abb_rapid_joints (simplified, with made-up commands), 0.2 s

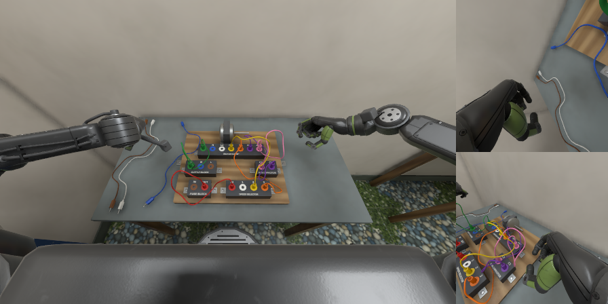R joints 79 79 -94 104 128 -42 -10, 429 -263 153, -25 54 -80, 91 40 -1, 12, tips 17 28 106, 17 66 108, 6 44 74, -10 41 66, -21 39 60. L joints 82 65 -95 132 32 -96 54, 426 335 161, 0 57 -82, -100 2 1, 12, tips 17 -28 107, 17 -66 108, 6 -43 75, -10 -40 66, -21 -39 59. Torso joints 432. Base. Head 0 56. Camera 93 0 588, 56 0 -83, 0 -100 0
T_ROB_R: MoveAbsJ [78.7,78.7,-93.5,103.6,127.7,-41.6,-9.8], v10, fine, tool0;
T_ROB_R: g_MoveTo 11.5;
T_ROB_R: Set_thumb [17.5,28.1,106.5];
T_ROB_R: Set_index [17.4,65.7,107.8];
T_ROB_R: Set_middle [6.4,43.6,74.2];
T_ROB_R: Set_ring [-9.9,40.7,65.8];
T_ROB_R: Set_little [-21.0,39.0,59.5];
T_ROB_L: MoveAbsJ [82.2,64.9,-94.7,131.6,32.5,-96.0,54.4], v10, fine, tool0;
T_ROB_L: g_MoveTo 11.9;
T_ROB_L: Set_thumb [17.4,-27.8,106.6];
T_ROB_L: Set_index [17.3,-66.2,108.0];
T_ROB_L: Set_middle [6.2,-43.0,74.5];
T_ROB_L: Set_ring [-9.6,-40.4,65.8];
T_ROB_L: Set_little [-21.3,-39.0,59.4];
Set_torso [431.6];
Set_base [0.0,0.0,0.0];
Set_head [0.1,56.1];

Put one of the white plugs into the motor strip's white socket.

T_ROB_R: MoveAbsJ [78.7,78.7,-93.5,103.6,127.7,-41.6,-9.7], v10, fine, tool0;
T_ROB_R: g_MoveTo 11.9;
T_ROB_R: Set_thumb [16.8,27.5,106.8];
T_ROB_R: Set_index [16.9,66.1,108.3];
T_ROB_R: Set_middle [6.3,43.6,74.3];
T_ROB_R: Set_ring [-9.9,40.7,65.9];
T_ROB_R: Set_little [-21.4,38.9,59.2];
T_ROB_L: MoveAbsJ [80.3,66.7,-93.7,133.8,36.3,-107.5,64.5], v300, fine, tool0;
T_ROB_L: g_MoveTo 11.8;
T_ROB_L: Set_thumb [16.9,-27.2,106.4];
T_ROB_L: Set_index [16.9,-66.8,107.9];
T_ROB_L: Set_middle [6.2,-43.2,74.7];
T_ROB_L: Set_ring [-9.6,-40.4,65.9];
T_ROB_L: Set_little [-21.0,-38.5,59.1];
Set_base [0.1,0.0,0.0];
Set_head [0.1,55.9];
